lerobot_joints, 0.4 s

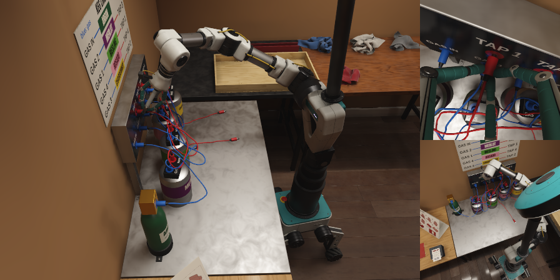R joints 127 21 -94 58 -93 88 -33, 782 -96 382, 52 -8 -85, -32 -94 -10, 10, tips 0 -15 198, 4 9 197, -8 6 197. Torso joints 241. Base. Camera 689 916 1181, -12 -70 -70, -98 19 -2
{"j1.pos": 127.2, "j2.pos": 21.1, "j3.pos": -93.9, "j4.pos": 58.3, "j5.pos": -93.3, "j6.pos": 87.8, "j7.pos": -33.5, "grip.pos": 6, "thumb_x.pos": 0.0, "thumb_y.pos": -15.0, "thumb_z.pos": 198.0, "index_x.pos": 4.2, "index_y.pos": 8.8, "index_z.pos": 196.7, "middle_x.pos": -7.9, "middle_y.pos": 6.0, "middle_z.pos": 197.0, "t1.pos": 241.4, "forward.pos": 0.0, "left.pos": 0.0, "turn_left.pos": 0.0}

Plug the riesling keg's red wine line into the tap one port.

{"j1.pos": 126.7, "j2.pos": 21.9, "j3.pos": -94.7, "j4.pos": 59.8, "j5.pos": -96.3, "j6.pos": 84.2, "j7.pos": -31.4, "grip.pos": 15, "thumb_x.pos": -1.0, "thumb_y.pos": 12.0, "thumb_z.pos": 187.1, "index_x.pos": -20.5, "index_y.pos": -12.1, "index_z.pos": 181.7, "middle_x.pos": 20.8, "middle_y.pos": -11.1, "middle_z.pos": 181.0, "t1.pos": 241.4, "forward.pos": 0.0, "left.pos": 0.1, "turn_left.pos": 0.0}
